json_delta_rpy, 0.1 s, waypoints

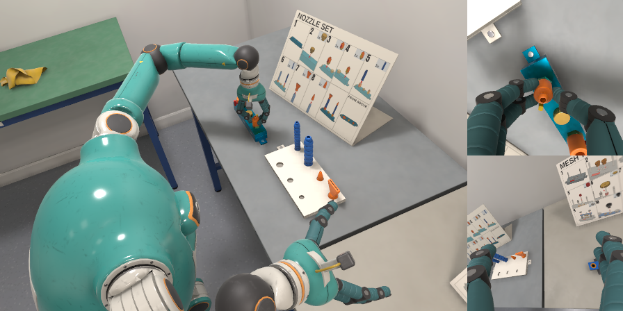R 387 -319 329, 83 25 -50, 2 -91 -42, 126, tips 0 -75 146, 12 74 147, -12 74 147. L 470 334 67, 0 0 -100, -86 51 0, 13, tips 0 15 145, 12 -16 146, -12 -14 146. Base. Camera 175 -558 885, 15 68 -72, 92 -36 -14

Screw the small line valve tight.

{"right": {"position": {"x": 0.3, "y": -0.3, "z": -0.2}, "rotation": {"roll": -0.1, "pitch": 0.0, "yaw": -0.1}}, "left": {"position": {"x": 1.2, "y": -1.6, "z": 7.5}, "rotation": {"roll": 0.0, "pitch": -0.1, "yaw": 0.5}, "grip": 0.00, "thumb": {"thumb_x": 0.0, "thumb_y": -2.5, "thumb_z": -1.0}, "index": {"index_x": 0.0, "index_y": 1.5, "index_z": -0.5}, "middle": {"middle_x": 0.0, "middle_y": 2.0, "middle_z": -0.5}}, "base": {"forward": -0.1, "left": 0.1, "turn_left": 0.0}}
